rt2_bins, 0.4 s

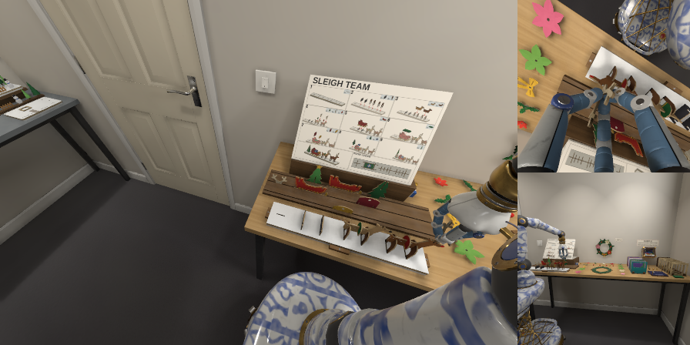R 341 -209 151, -1 -4 -100, 5 100 -4, 1, tips 0 -10 146, 6 5 146, -6 4 146. Base. Head 16 48. Camera 16 173 605, 65 19 -74, 28 -96 0

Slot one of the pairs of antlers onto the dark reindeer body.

0 127 128 125 123 138 133 255 128 128 128 128 128 128 128 128 128 128 128 128 128 128
